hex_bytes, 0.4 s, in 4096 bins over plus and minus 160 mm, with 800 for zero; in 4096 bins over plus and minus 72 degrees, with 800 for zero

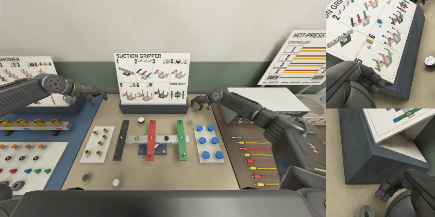R 231 597 473, 0 100 0, -71 0 71, 41, tips 13 13 105, 20 66 106, 5 66 105, -8 34 56, -18 33 50. L -331 428 377, 0 100 0, -64 0 -77, 44, tips 13 -11 104, 20 -68 105, 5 -67 105, -8 -34 55, -18 -33 50. Base. Head 0 52. Camera 648, 0 79 61, 100 0 0

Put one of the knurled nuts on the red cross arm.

7EC7F390D8008008008167FF8158008007EC8008007F37FE800800800800800800800800800800800800757800800800800800800800800800800800800800800800800800800800800
